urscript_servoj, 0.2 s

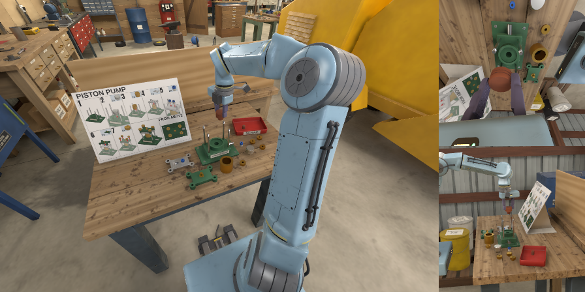R joints 44 23 49 91 -44 88 -124, 532 -77 212, 1 0 -100, -96 -27 -1, 37. Torso joints 381. Base. Camera 16 154 573, 67 -28 -69, -38 -92 0
servoj([0.7713, 0.3989, 0.8521, 1.5863, -0.7635, 1.5346, -2.1668])
rq_move(125)
set_torso([0.381])
set_base([0.000, 0.000, 0.0000])

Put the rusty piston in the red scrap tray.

servoj([0.8106, 0.4739, 0.8411, 1.5134, -0.8238, 1.5606, -2.2356])
rq_move(164)
